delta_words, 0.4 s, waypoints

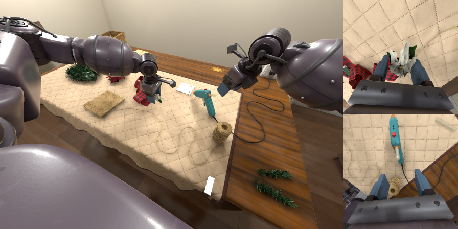R 224 276 370, -14 95 28, 89 0 46, 62. L -90 393 458, 2 100 7, -38 7 -92, 54. Camera 471, 0 76 65, 100 0 0

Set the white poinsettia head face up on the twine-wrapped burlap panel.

R right 0 tipaway 0 L left 162 up 40 away 13 tipaway 1 ccw 12 tipleft 3 close 1
